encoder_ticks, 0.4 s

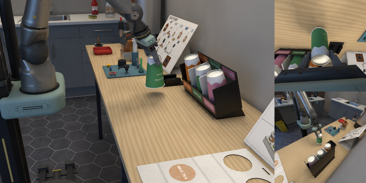R joints 50 16 42 120 -5 24 -17, 531 -75 165, 42 7 -91, -17 99 0, 59. Torso joints 520. Camera 180 -1163 502, 23 89 -39, 97 -25 0
2617,2229,2528,3419,1990,2320,1856,59,520

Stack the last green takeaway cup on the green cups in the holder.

2696,2199,2562,3296,2073,2417,1787,58,520
